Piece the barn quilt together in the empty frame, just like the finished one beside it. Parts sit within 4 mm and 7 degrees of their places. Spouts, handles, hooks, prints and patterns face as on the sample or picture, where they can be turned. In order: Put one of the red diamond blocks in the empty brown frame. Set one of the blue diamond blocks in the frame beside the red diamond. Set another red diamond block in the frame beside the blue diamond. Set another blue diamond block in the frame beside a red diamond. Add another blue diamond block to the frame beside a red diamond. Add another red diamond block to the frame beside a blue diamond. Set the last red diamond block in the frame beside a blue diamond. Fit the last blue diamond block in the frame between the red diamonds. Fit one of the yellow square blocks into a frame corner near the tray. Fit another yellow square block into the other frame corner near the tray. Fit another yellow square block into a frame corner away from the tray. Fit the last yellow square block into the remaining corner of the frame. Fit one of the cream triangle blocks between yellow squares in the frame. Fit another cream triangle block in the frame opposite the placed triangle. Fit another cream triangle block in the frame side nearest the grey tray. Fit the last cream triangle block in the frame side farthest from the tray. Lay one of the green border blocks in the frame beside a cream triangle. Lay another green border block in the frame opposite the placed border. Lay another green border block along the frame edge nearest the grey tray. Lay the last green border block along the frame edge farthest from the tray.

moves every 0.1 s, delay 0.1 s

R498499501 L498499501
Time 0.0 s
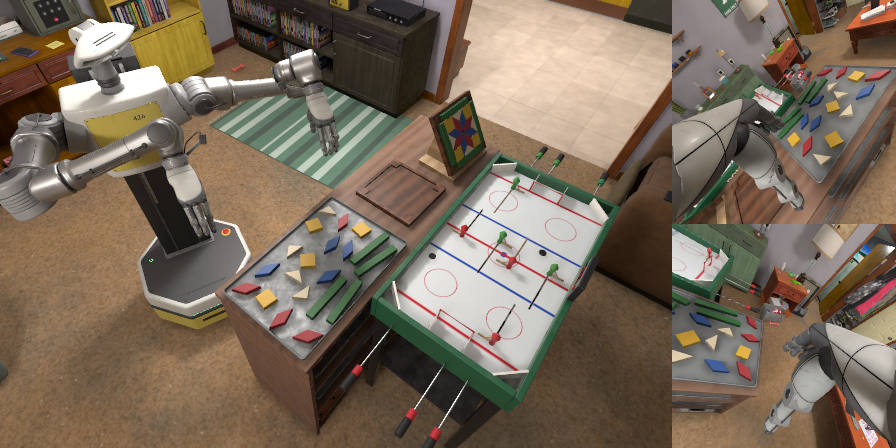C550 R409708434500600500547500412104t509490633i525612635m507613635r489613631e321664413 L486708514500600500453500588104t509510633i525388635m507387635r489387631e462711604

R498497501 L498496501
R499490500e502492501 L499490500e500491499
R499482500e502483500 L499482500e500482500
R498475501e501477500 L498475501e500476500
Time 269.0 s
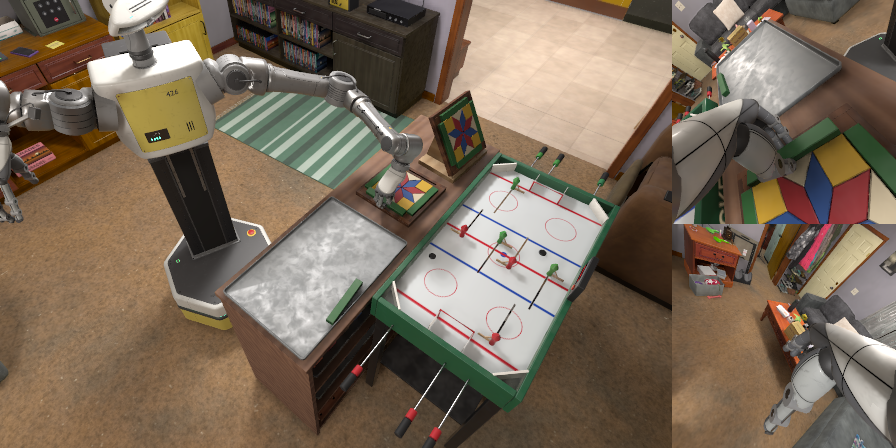C550 R317672416500600500505500400104t509490633i525612635m507613635r489613631e230635458 L546771507512598514565482574022t515468635i526430635m507430636r489455562e503702580

Lt500501500i500499500m500499500
hold
Lt500501500i500499500m500499500
Lt500501500i500499500m500499500
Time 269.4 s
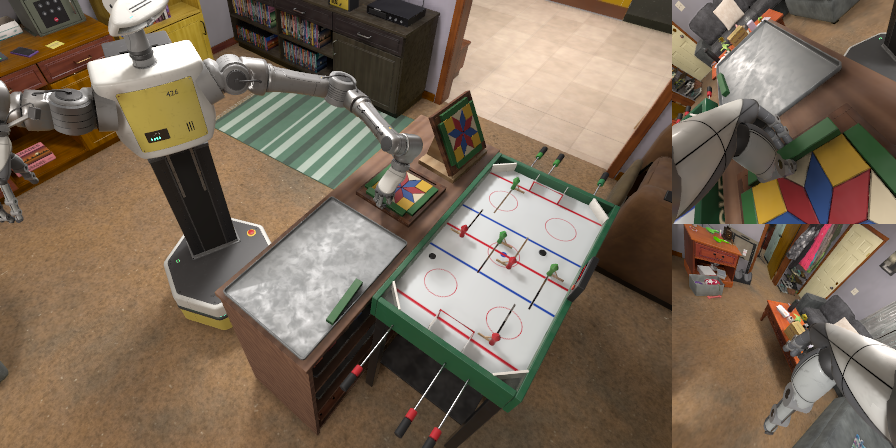C550 R317672416500600500505500400104t509490633i525612635m507613635r489613631e230635458 L546771507512598514565482574024t515470635i526429635m507429636r489455562e503702580

Lt500503500i500497500m500497500
Lt499504500i500497500
Li500498500r500501502
Lt500501499m500500499r500501505
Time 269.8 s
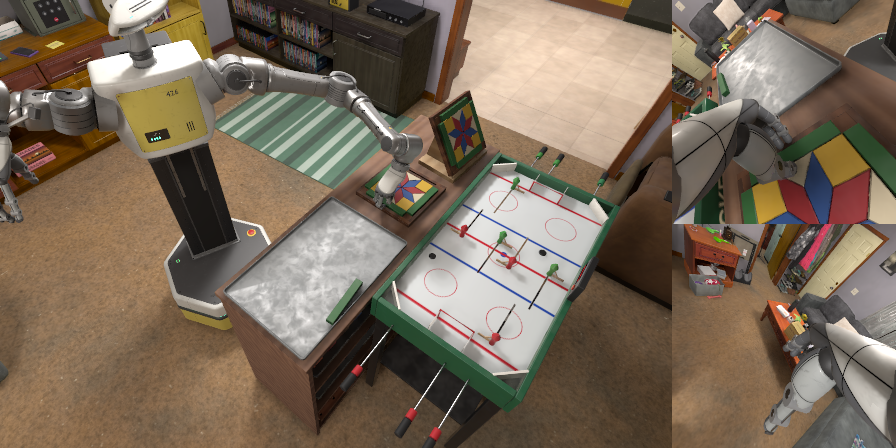C550 R317672416500600500505500400104t509490633i525612635m507613635r489613631e230635458 L546771507512598514565482574031t515473635i526426635m507426636r489455563e503702580

Li500501500r500501506
Lt500499499r500501506
L499498500t500499500
L499495500
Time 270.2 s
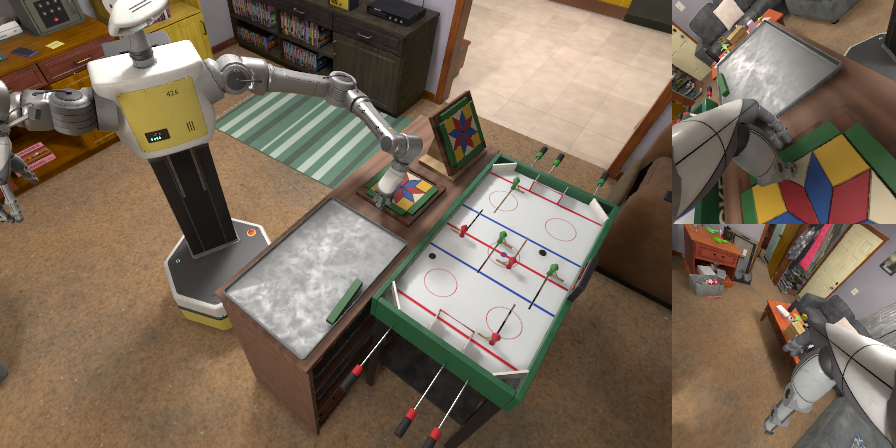C550 R317672416500600500505500400104t509490633i525612635m507613635r489613631e230635458 L546771507512598514565482574030t515473634i526427635m507426635r490457570e503702580

L499492501r500500501
L499494501
hold
hold
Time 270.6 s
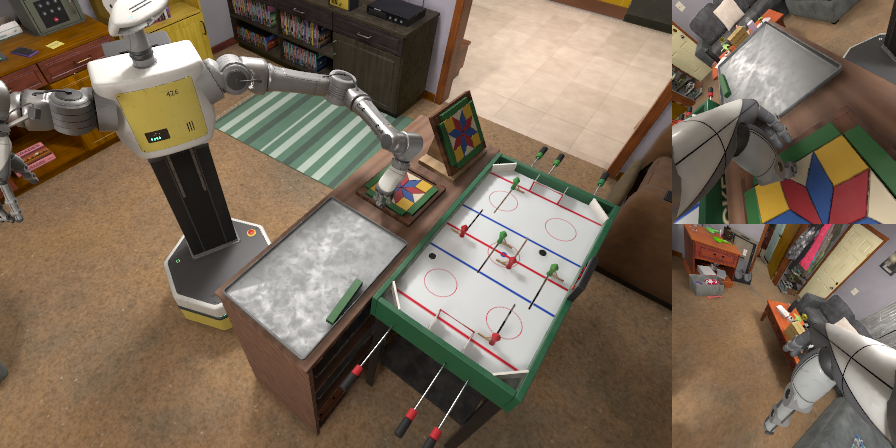C550 R317672416500600500505500400104t509490633i525612635m507613635r489613631e230635458 L546769507512598514565482574029t515472634i526427635m507426635r490457571e503701581

hold
L497492495500497500500
L494484489500493500500
L492477481500489500500
L490473475500485500500
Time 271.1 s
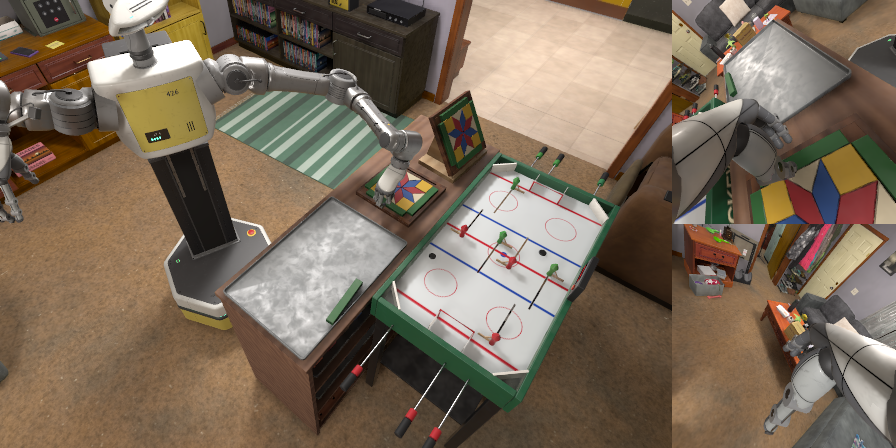C550 R317672416500600500505500400104t509490633i525612635m507613635r489613631e230635458 L544764502511598515558481579029t515472634i526427635m507426635r490457571e503700580

L489469470500482499500
L487467467500481499500
L486468466500481500500
L486469466500481500500
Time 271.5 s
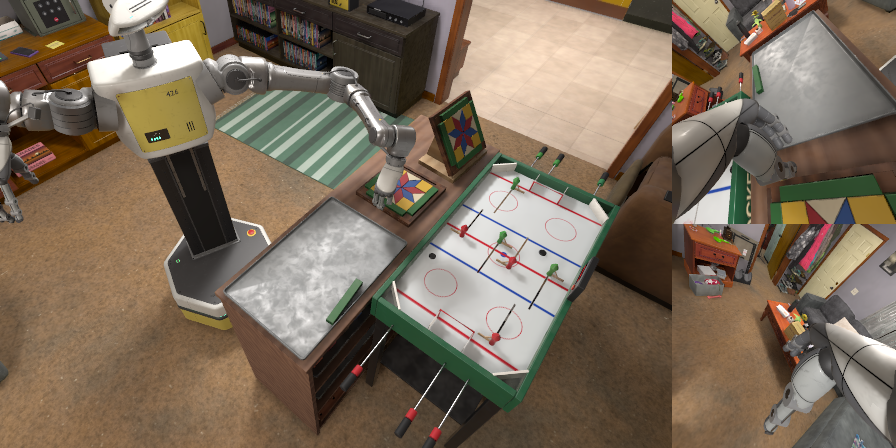C550 R317672416500600500505500400104t509490633i525612635m507613635r489613631e230635458 L539751488507598518535480592029t515472634i526427635m507426635r490457571e505696577

L486471466500480500500
L485473465500480500500
L484476463500480500500
L483479462500480500500
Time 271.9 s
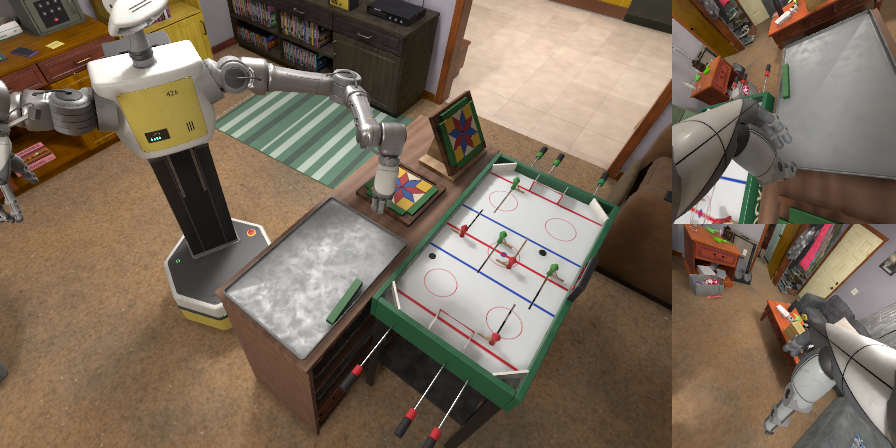C550 R317672416500600500505500400104t509490633i525612635m507613635r489613631e230635458 L533740473501598521507479598029t515472634i526427635m507426635r490457571e508695569

L482481461500480500500
L481484460500481500500
L481489459500481500500
L480493458500480500500
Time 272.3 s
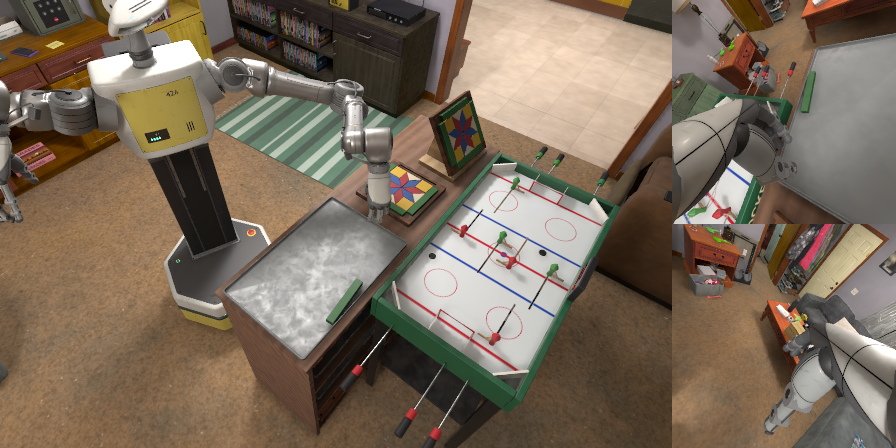C550 R317672416500600500505500400104t509490633i525612635m507613635r489613631e230635458 L526733456495598521479479595029t515472634i526427635m507426635r490457571e509698554

L479498458500480500500
L479502458500480499500
L479507458500481499500
L479512458499481499500
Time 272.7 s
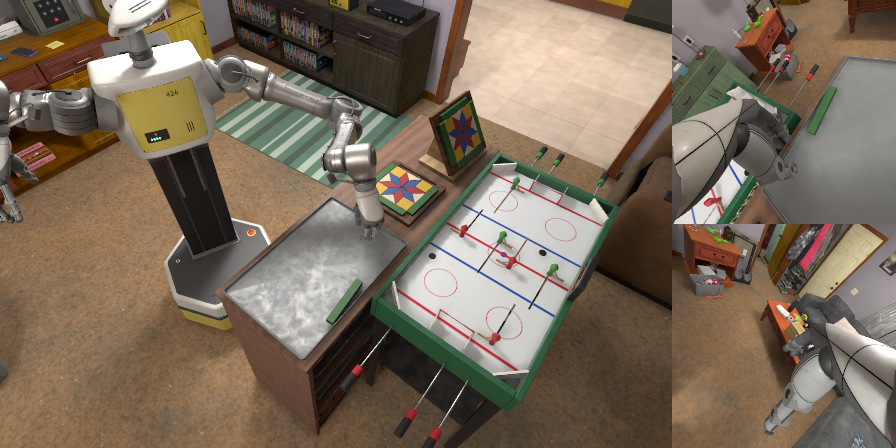C550 R317672416500600500505500400104t509490633i525612635m507613635r489613631e230635458 L517734437489598519452478585029t515472634i526427635m507426635r490457571e506703535

L479519459498481499500
L479524461497481498500
L481530464496481496500
L483536468494482494500
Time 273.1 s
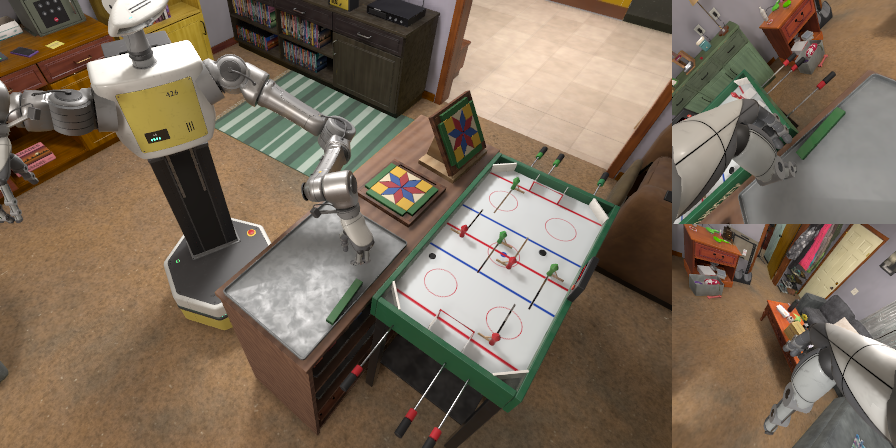C550 R316672415500600500505500400104t509490633i525612635m507613635r489613631e230635458 L509744420487598513430482569029t515472634i526427635m507426635r490457571e498711518

L485541473493485492500
L488543478493487490500
L492539484493490491500
L495534491495494493500e485517495
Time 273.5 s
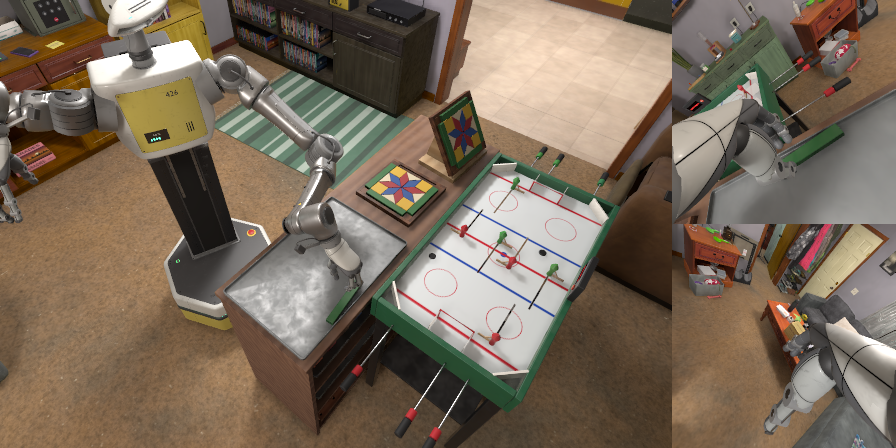C550 R316672415500600500505500400104t509490633i525612635m507613635r489613631e230635458 L504760409498600502416497555029t515472634i526427635m507426635r490457571e488722511

L498526497497497496500
L500518500498498498500
hold
L501503502
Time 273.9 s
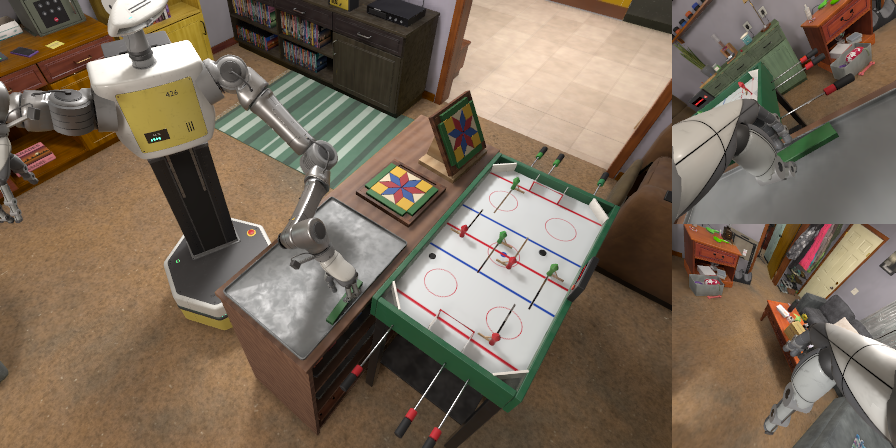C550 R316672415500600500505500400104t509490633i525612635m507613635r489613631e230635458 L504769407502600499414502552029t515472634i526427635m507426635r490457571e485725510

hold
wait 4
L501499502
hold
hold
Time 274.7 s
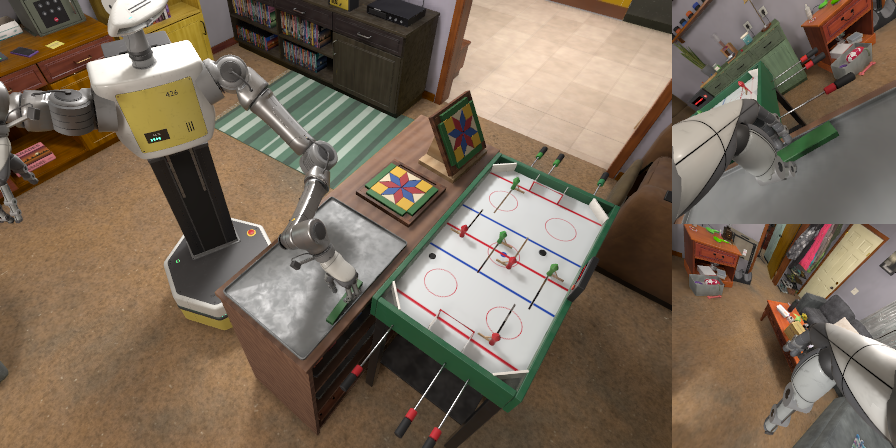C550 R316672415500600500505500400104t509490633i525612635m507613635r489613631e230635458 L504769407502600499414502552029t515472634i526427635m507426635r490457571e485725511

hold
L501499500t500501500i500498500m500499500
L503499499
L505500498t500501500
L505501499
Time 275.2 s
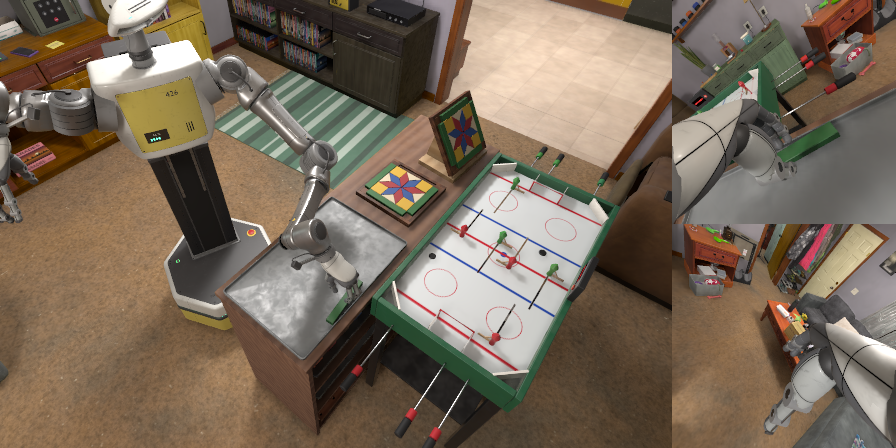C550 R316672415500600500505500400104t509490633i525612635m507613635r489613631e230635458 L505769407502600499414502552031t515473634i526425635m507426635r490457571e485725510

L503503500
L501504500
L501505500
L501505501
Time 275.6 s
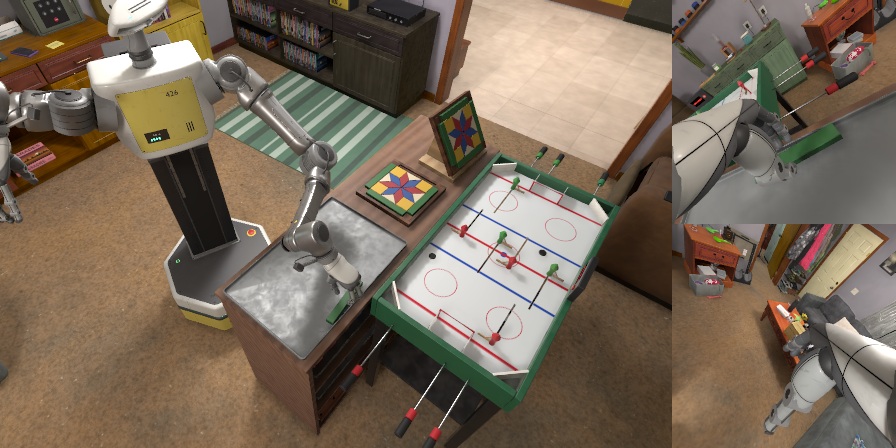C550 R316672415500600500505500400104t509490633i525612635m507613635r489613631e230635458 L506770406502600499414502552032t515473634i526425635m507425635r490457571e484725509

L501505501
L500505501
L499504502
L497502503
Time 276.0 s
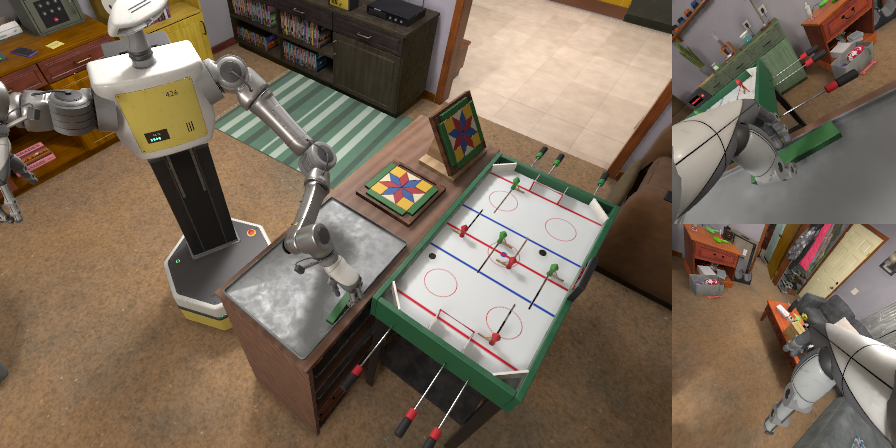C550 R316672415500600500505500400104t509490633i525612635m507613635r489613631e230635458 L506773406502600499414502552032t515473634i526425635m507425635r490457571e484726510

L496499504
L495498505
L496499504
hold
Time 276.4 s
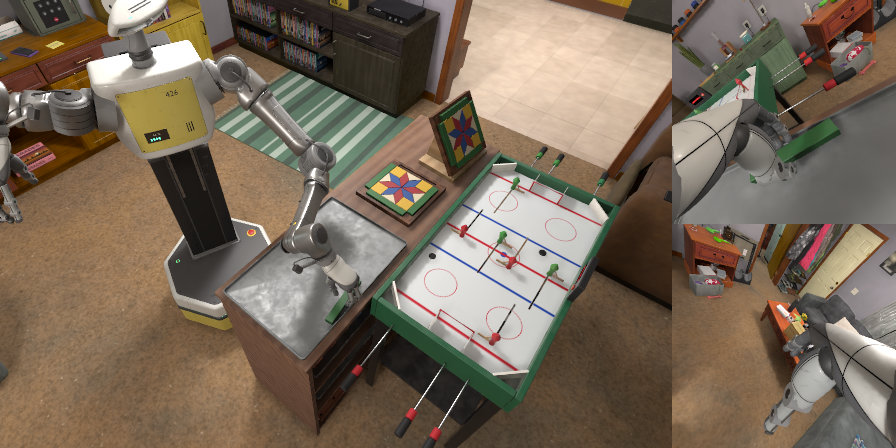C550 R316672415500600500505500400104t509490633i525612635m507613635r489613631e230635458 L505773407502600499414502552032t515473634i526425635m507425635r490457571e484727511

L499500501
L501502500
L502503500
L502503500
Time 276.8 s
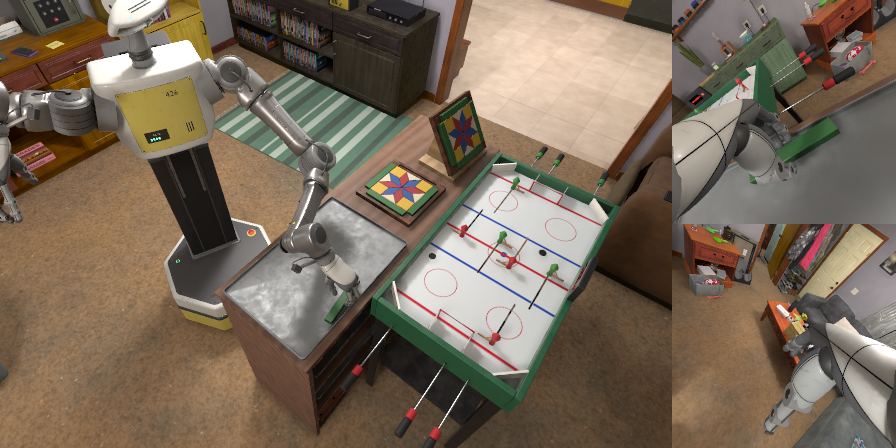C550 R316672415500600500505500400104t509490633i525612635m507613635r489613631e230635458 L505774407502600499414502552032t515473634i526425635m507425635r490457571e483727511

L501502501
hold
hold
hold
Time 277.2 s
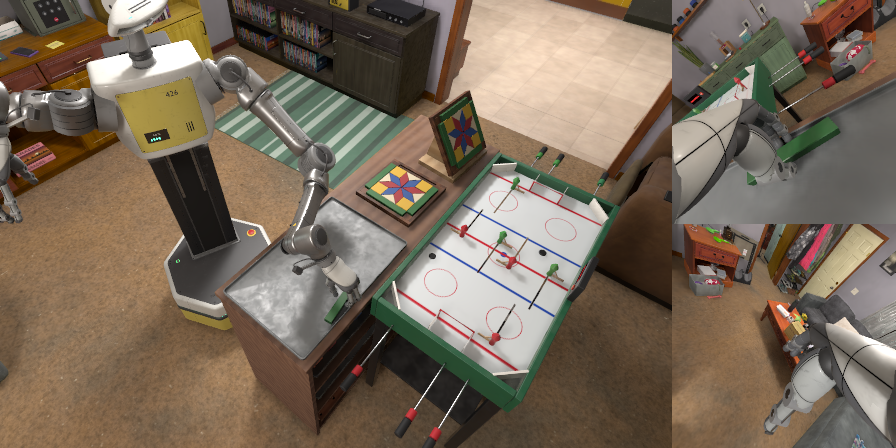C550 R316672415500600500505500400104t509490633i525612635m507613635r489613631e230635458 L505775407502600499414502552032t515473634i526425635m507425635r490457571e483727511

Lt500497500i500502500m500503500
Lt501496500i500506500m500505500
Lt501496500i500509500m500505500
Lt501496500i500504500m500505500
Lt500501500i499500500m500502500
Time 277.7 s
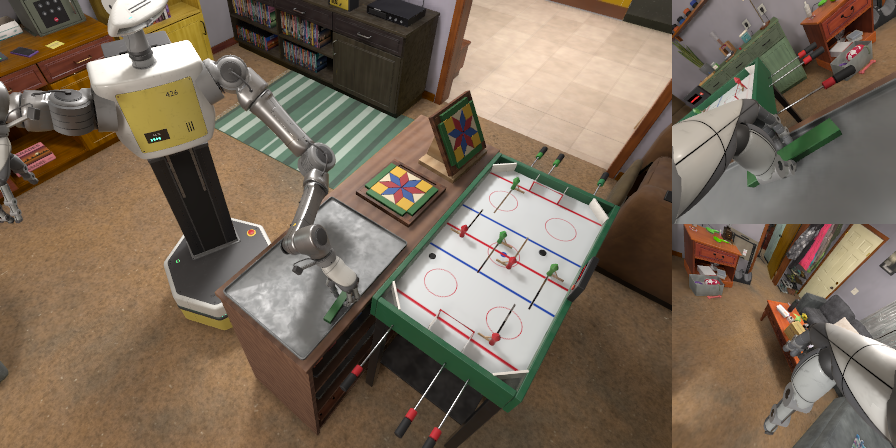C550 R316672415500600500505500400104t509490633i525612635m507613635r489613631e230635458 L505775407502600499414502552023t515470634i526431636m507430636r490457571e483727511

Lt500496499i499501499m500501499r500500499
Lt501493498i499503499m500502498r500500497
Lt501493498m500502499
Lm500503499r500500497
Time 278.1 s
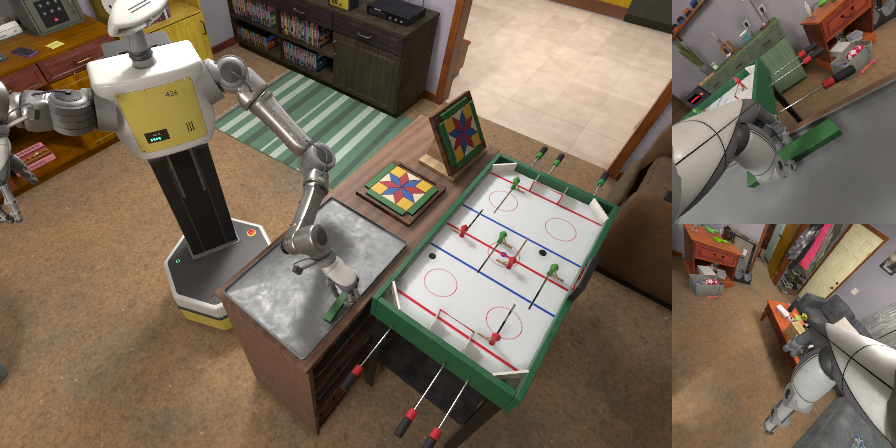C550 R316672415500600500505500400104t509490633i525612635m507613635r489613631e230635458 L505775407502600499414502552022t515469634i525431635m507430635r490457569e483727511

Lt500494499i500504499r500500497
Lt500494499r500500497
Lt500494499r500500497
hold
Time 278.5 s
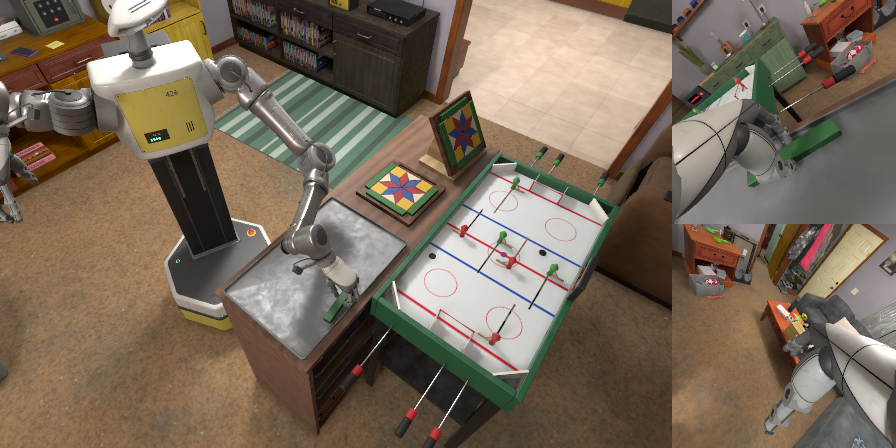C550 R316672415500600500505500400104t509490633i525612635m507613635r489613631e230635458 L505775407502600499414502552022t515469634i526431635m507431635r490456565e483727511

L501495502r500499498
L501486503
L504477508501499501500
L509472516501497502500r499499499e513489508
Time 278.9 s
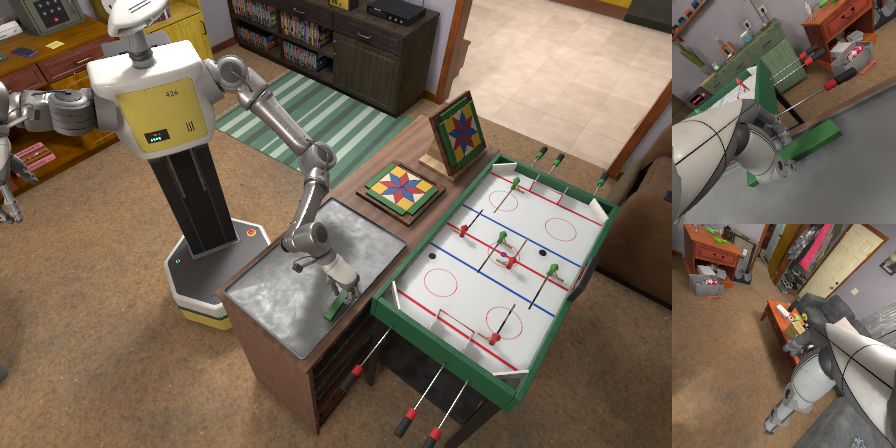C550 R316672415500600500505500400104t509490633i525612635m507613635r489613631e230635458 L505770408501600499414501551022t515469634i526431635m507431635r490456563e485726511

L516472528501494502500e517489516
L522478539502491503500e517492524
L527485546502489504500e516496529
L530491549502487504500e514498532
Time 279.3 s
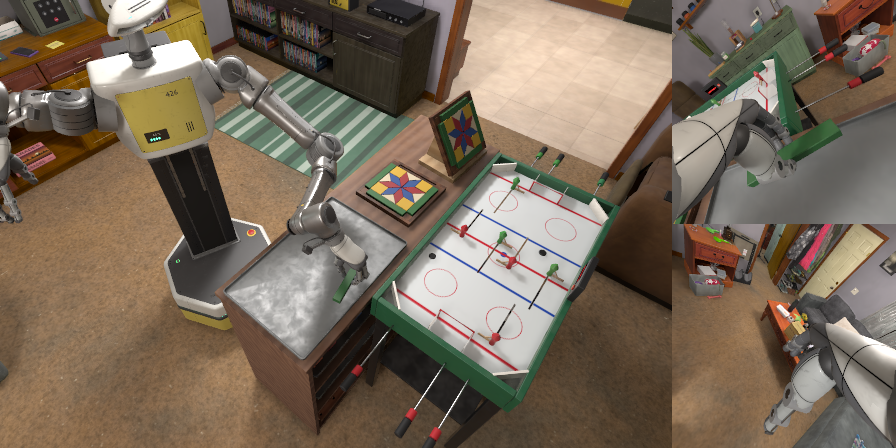C550 R316672416500600500505500400104t509490633i525612635m507613635r489613631e230635458 L514761423497600501409497541022t515469634i526431635m507431635r489455562e492723522

L530495551502487504500e512498533
L530497551502486504500e511498534
L530499551502486503500e509498534
L530500551501486503500e508498534
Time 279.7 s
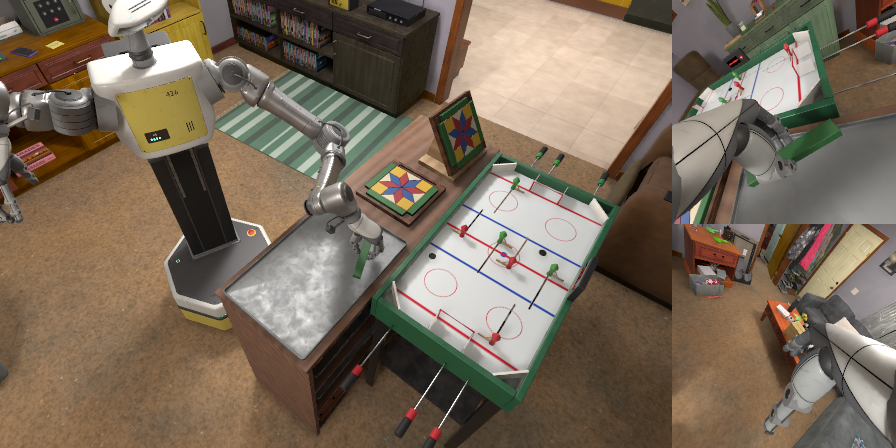C550 R316672416500600500505500400104t509490633i525612635m507613635r489613631e230635458 L526759444492600502403492522022t515469634i526431635m507431635r489455562e497722537

L530500551501486502500e507496534
L530500551501486502500
L530499551501487502500
L529499551501487502500
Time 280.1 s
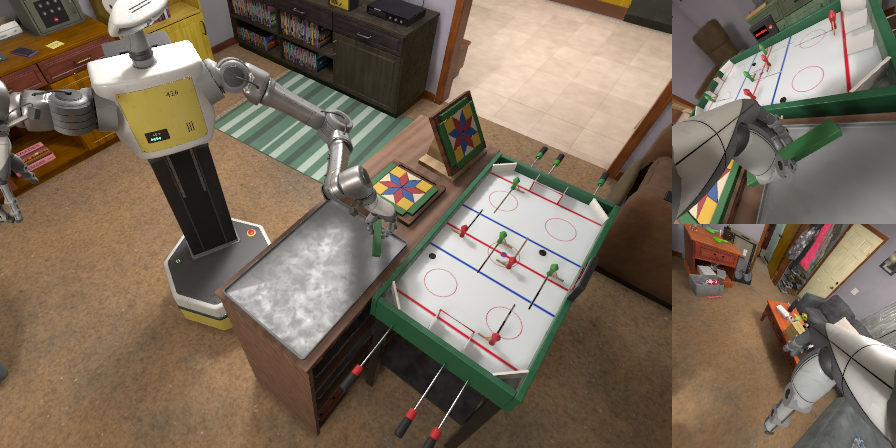C550 R317672416500600500505500400104t509490633i525612635m507613635r489613631e230635458 L538760465488599500401488503022t515469634i526431635m507431635r489455562e499721552

L529499551500486502500
L528498550500486502500
L528498550500486502500e502490528
L528497550501485501500
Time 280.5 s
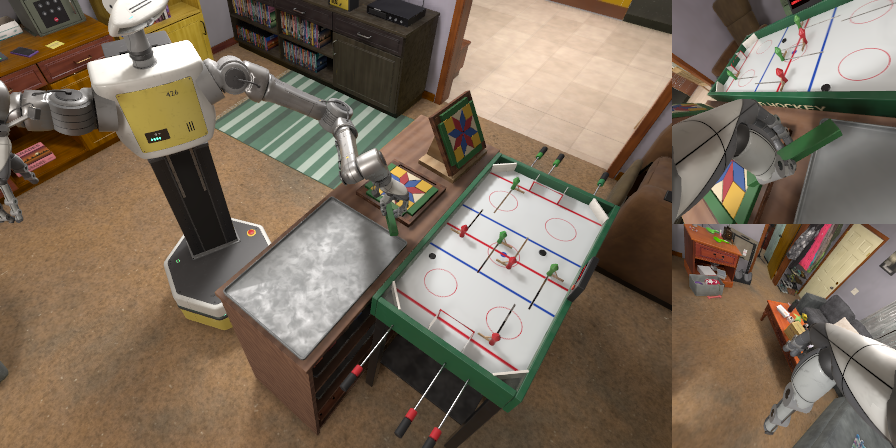C550 R317672416500600500505500400104t509490633i525612635m507613635r489613631e230635458 L550759486485599497403485483022t515469634i526431635m507431635r489455562e499718566

L528497551501484501500
L528497552500484501500
L527498551500484501500
L527500552500483501500
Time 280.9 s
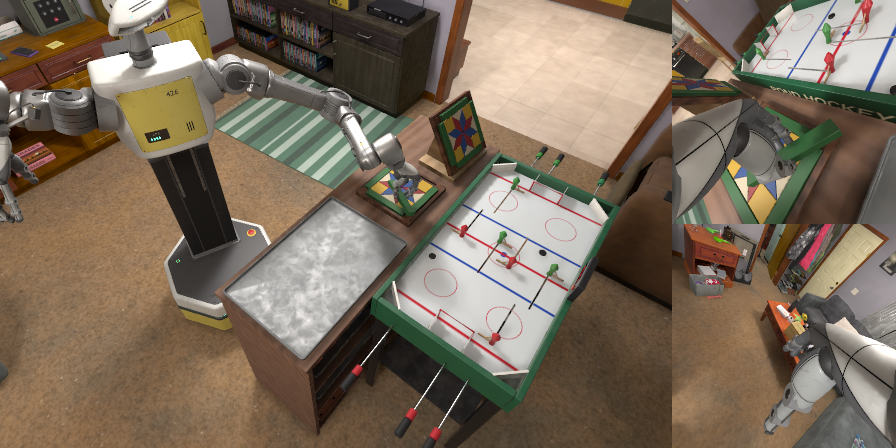C550 R317672416500600500505500400104t509490633i525612635m507613635r489613631e230635458 L562759508484598493410483461022t515469634i526431635m507431635r489455562e498715576

L526502551500483500500e499493517
L525504551500483500500e499493516
L524505550500484500500e498494513
L523507549500485500500
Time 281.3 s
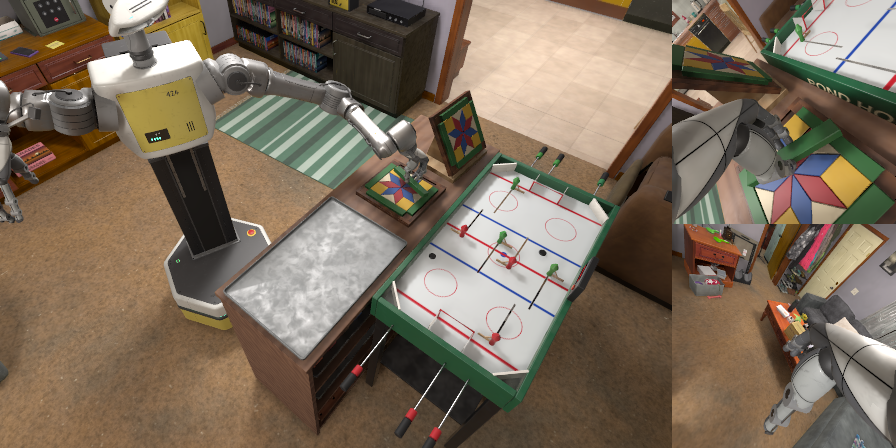C550 R317672416500600500505500400104t509490633i525612635m507613635r489613631e230635458 L573761529485598488422481440022t515469634i526431635m507431635r489455562e497712584

L520508544501487500500
L516509536501489500500
L512509526501492499500
L507509516500495499500
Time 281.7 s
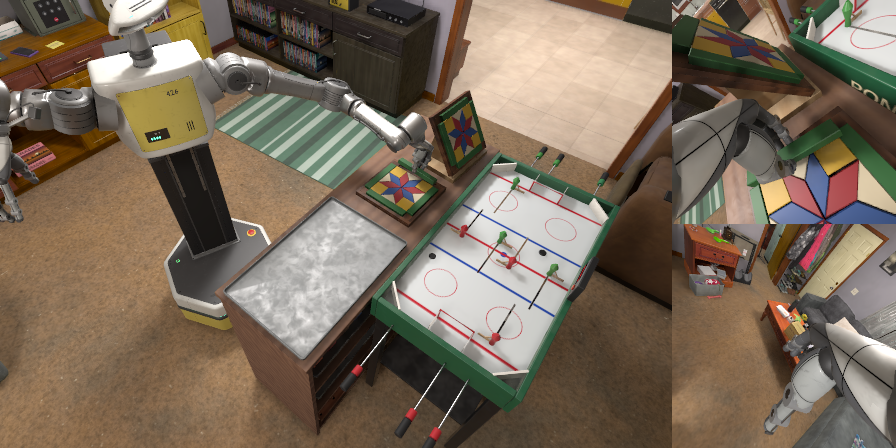C550 R317672416500600500505500400104t509490633i525612635m507613635r489613631e230634458 L581765544487598486433481428022t515469634i526431635m507431635r489455562e497712585

L503507508
L500503503
hold
hold
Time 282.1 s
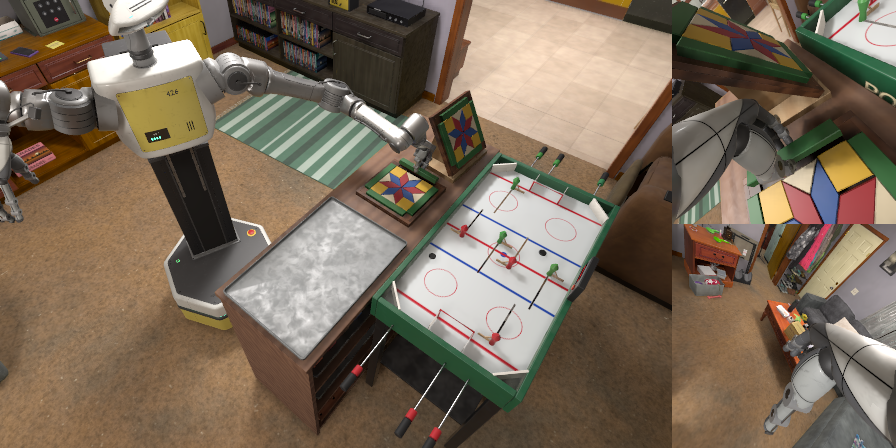C550 R317672416500600500505500400104t509490633i525612635m507613635r489613631e230634458 L582767546487598486435481427022t515469634i526431635m507431635r489455562e496712585

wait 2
L498498500
L497498500
hold
L499498500
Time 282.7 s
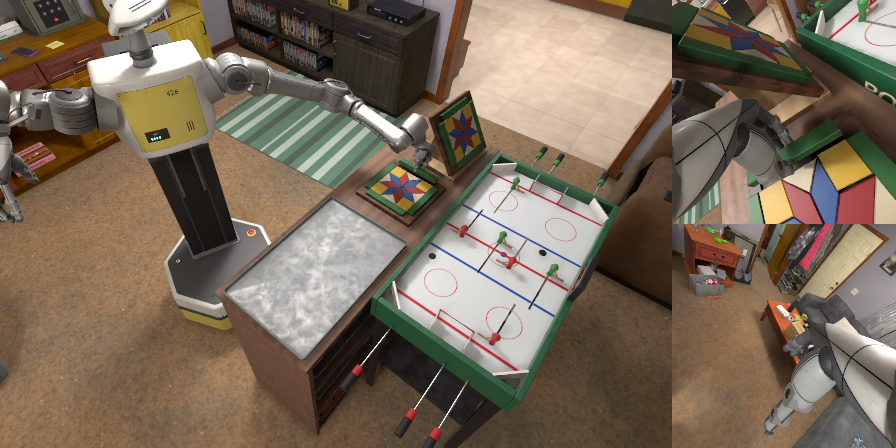C550 R317672416500600500505500400104t509490633i525612635m507613635r489613631e230634458 L581767546487598486434481427022t515469634i526431635m507431635r489455562e496713586

L499498500500499500500
hold
L499501501
L499504501500499500500
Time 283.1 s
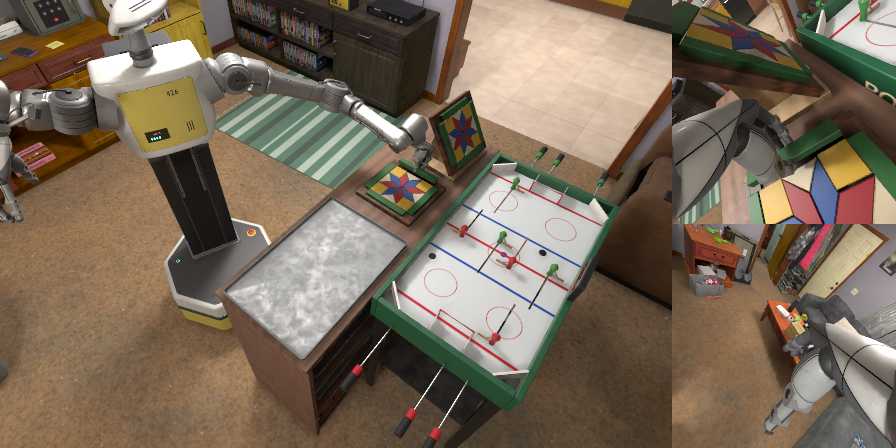C550 R317672416500600500505500400104t509490633i525612635m507613635r489613631e230634458 L581767546487598486435481426022t515469634i526431635m507431635r489455562e496713585

L499505500
L499504500
L498502499
L497501499
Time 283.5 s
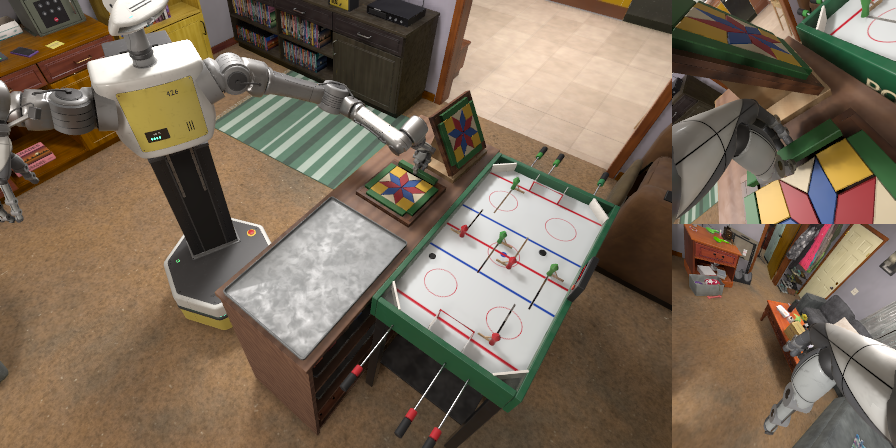C550 R317672416500600500505500400104t509490633i525612635m507613635r489613631e230634458 L581769546487598486436481426022t515469634i526431635m507431635r489455562e496714584

L496499498
L496499498
L497499498
hold
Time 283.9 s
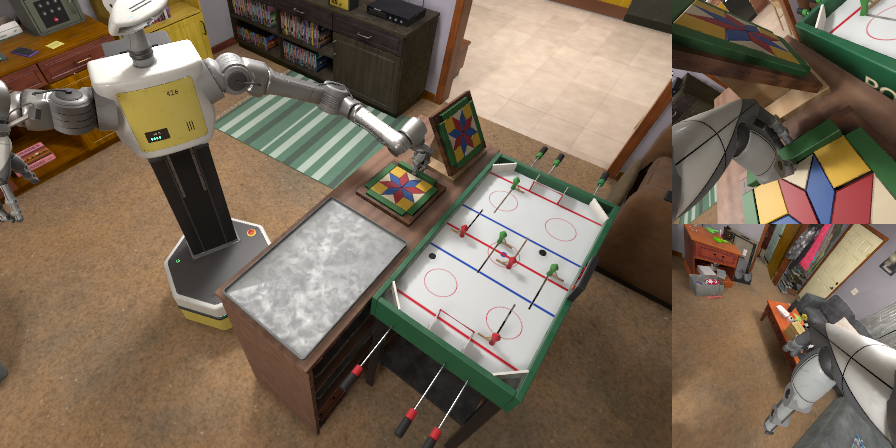C550 R317672416500600500505500400104t509490633i525612635m507613635r489613631e230634458 L580770545487598486436481426022t515469634i526431635m507431635r489455562e496714584

L499499500
L499500501
L499500501
L499500501
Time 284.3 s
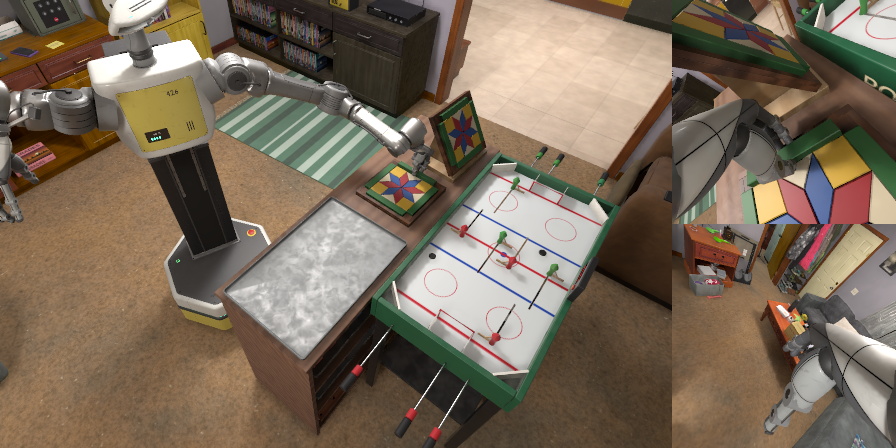C550 R317672416500600500505500400104t509490633i525612635m507613635r489613631e230634458 L580770545487598486436481426022t515469634i526431635m507431635r489455562e496715584

hold
L499499500
hold
hold
Lt501495499i499503500m500502500
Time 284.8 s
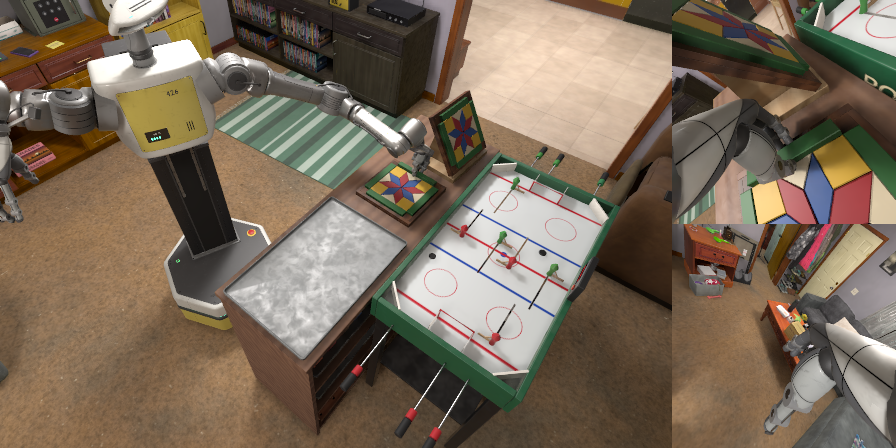C550 R317672416500600500505500400104t509490633i525612635m507613635r489613631e230634458 L580771545487598486436481426022t515469634i526431635m507431635r489455562e496715584

Lt500498500i500501500m500501500
Lt500501500i500500499m500500499
Li500499500m500499500
Lt500501500i500499500m500499500
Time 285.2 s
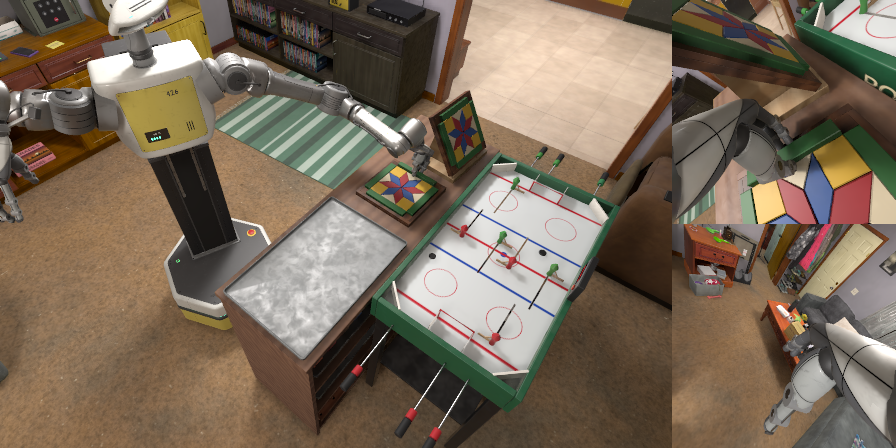C550 R317672416500600500505500400104t509490633i525612635m507613635r489613631e230634458 L580771545487598486436481426024t515471634i526430635m507430635r489455562e496715584

Li500498500m500498500
Lt500501500i500498500m500498500r500500501
Li500498500m500498500r500501505
Li500498500r500501506
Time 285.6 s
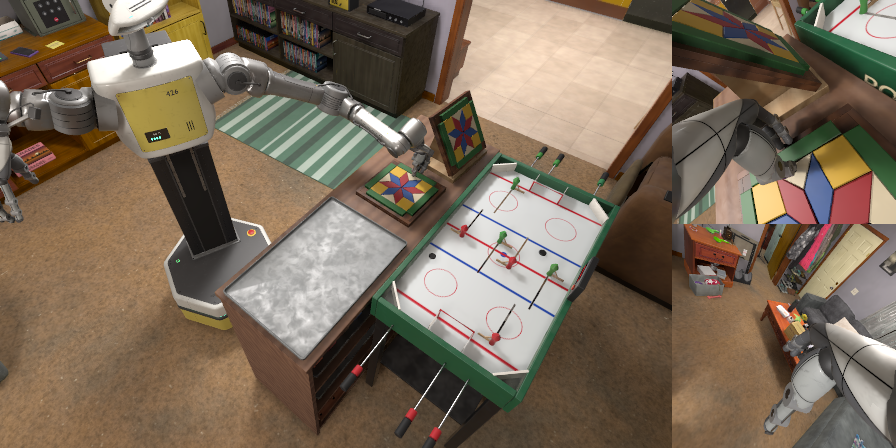C550 R317672416500600500505500400104t509490633i525612635m507613635r489613631e230634458 L580771545487598486436481426027t515471634i526428635m507428635r489455564e496715584

Lr501501506
L499497501r501501504
L499494501
L498492500
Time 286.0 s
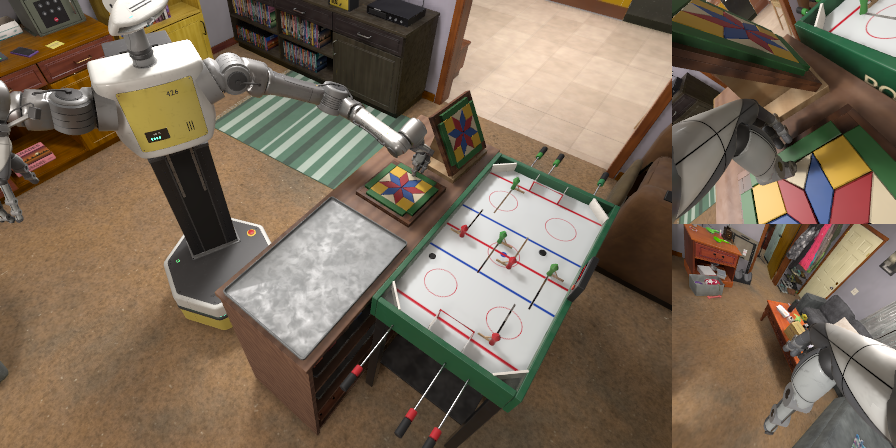C550 R317672416500600500505500400104t509490633i525612635m507613635r489613631e230634458 L580770545487598486436481426028t515472634i526427635m507427635r490457570e496714584

Lr500500501
hold
hold
hold
L499490501t500502500i500498500m500498500
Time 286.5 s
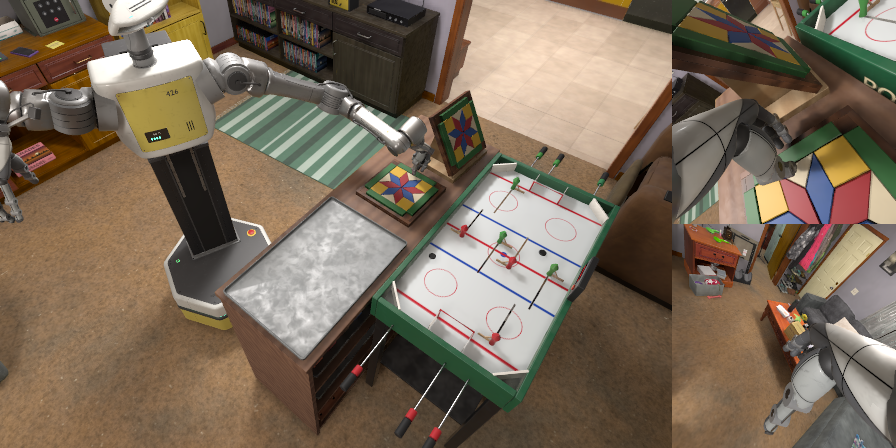C550 R317672416500600500505500400104t509490633i525612635m507613635r489613631e230634458 L580769545487598486436481426028t515472634i526427635m507427635r490457571e496714585

L498479501500502499500t499505500i500495500m500494500
L494467500501506499500t499508500i500492500m500491500e503483514
L490460500502511498500t498510500i500490500m500490500
L487456500503514497500t498511500i500489500m499490500
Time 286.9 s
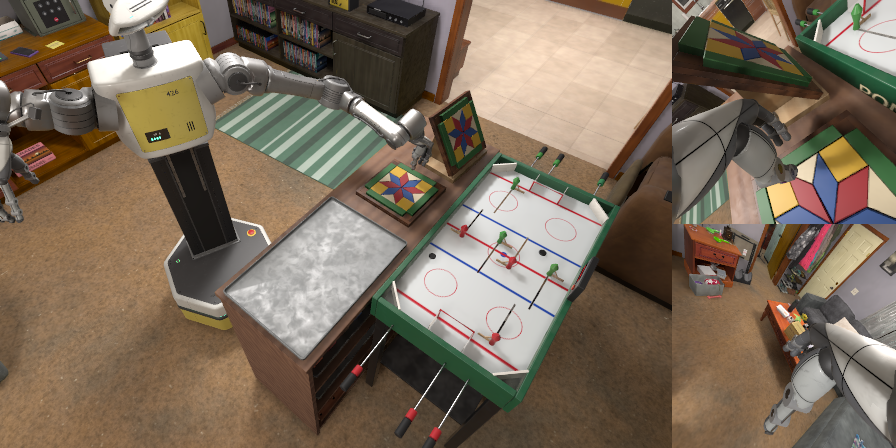C550 R317672416500600500505500400104t509490633i525612635m507613635r489613631e230635458 L578757545488599488429483431045t514479634i526418635m507418635r490457571e496708590

L484456499503517497500t498511500i500489500m499490500
L480458499503518496500t498511500i500489500m500489500
L477460499503518496500t498510500i500490500m500490500
L473464499503516496500
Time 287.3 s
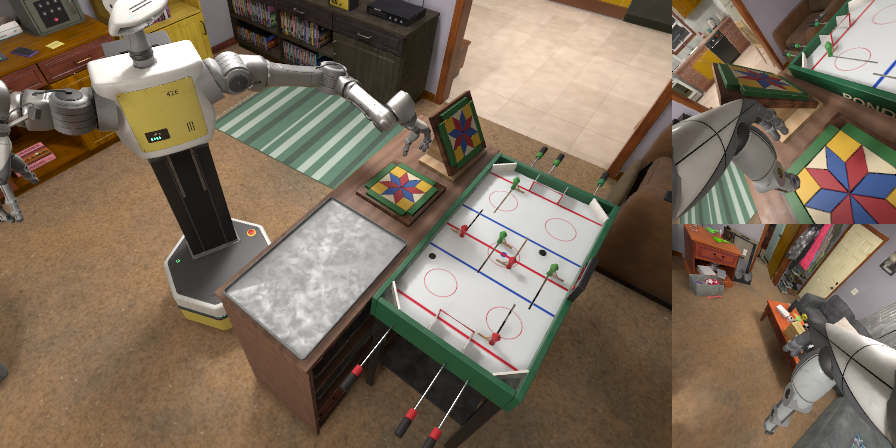C550 R317672416500600500505500400104t509490633i525612635m507613635r489613631e231635458 L571740545493600496414491450073t511493634i526404635m507404635r490457571e494700601

L470470499502514496500
L469482499502512496500
L471493499501509496500e487500519
L474505499501505497500
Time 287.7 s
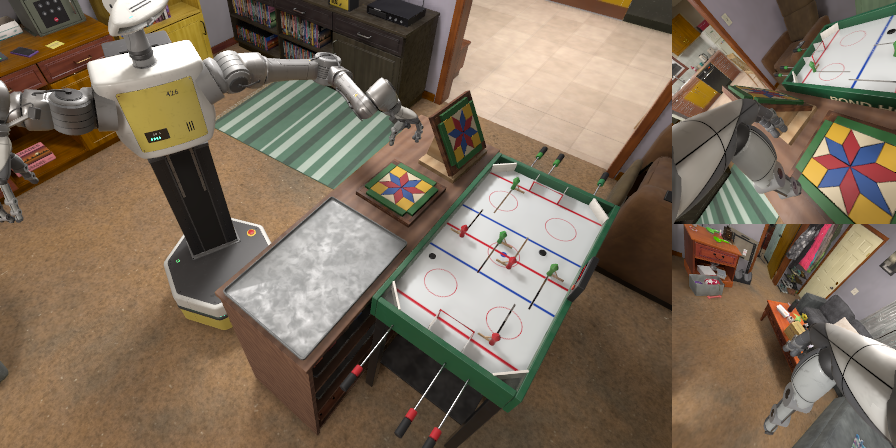C550 R317672416500600500505500400104t509490633i525612635m507613635r489613631e231635458 L559732544499600500406499466079t511497634i526401635m507402635r490457571e489699610

L477512499
L485514500
L493512500
L497507500
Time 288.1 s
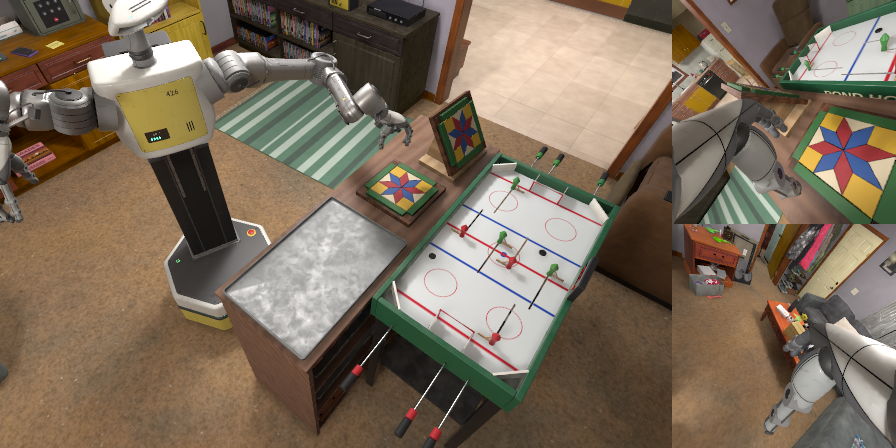C550 R317672416500600500505500400104t509490633i525612635m507613635r489613631e231635458 L553737543500600500405500467079t511497634i526401635m507402635r490457571e486702613

hold
hold
hold
hold
